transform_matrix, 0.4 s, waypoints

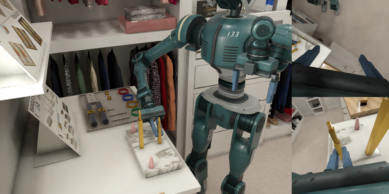R 438 -42 78, 31 80 -51, 93 -36 0, 12. L 308 267 336, 0 0 -100, 0 100 0, 110. Base. Camera 1034 617 710, -56 -69 -46, -77 64 -4
right matrix: 0.185 0.932 0.313 0.438 0.473 -0.363 0.803 -0.042 0.862 0.000 -0.507 0.078; gripper: 0.012
left matrix: -1.000 -0.002 0.000 0.308 -0.002 1.000 0.000 0.267 0.000 0.000 -1.000 0.336; gripper: 0.110
base: 0.000 0.000 0.000

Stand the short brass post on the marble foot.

right matrix: 0.180 0.931 0.316 0.439 0.469 -0.364 0.805 -0.042 0.865 0.003 -0.502 0.072; gripper: 0.000
left matrix: -1.000 -0.001 0.000 0.308 -0.001 1.000 0.000 0.267 0.000 0.000 -1.000 0.335
